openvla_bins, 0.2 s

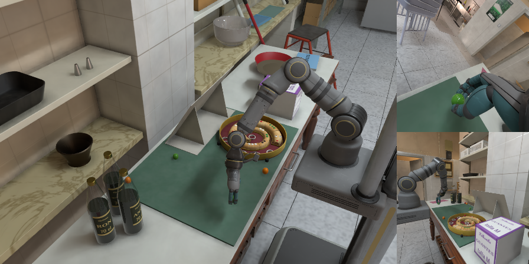R 128 241 1243, 0 80 60, -20 59 -78, 19, tips 13 22 104, 20 55 105, 5 54 105. Base. Camera 1045, 0 -79 -61

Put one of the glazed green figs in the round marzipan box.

150 105 158 128 147 142 15 128 128 128 128 128 128 128 128 128 128 128 128
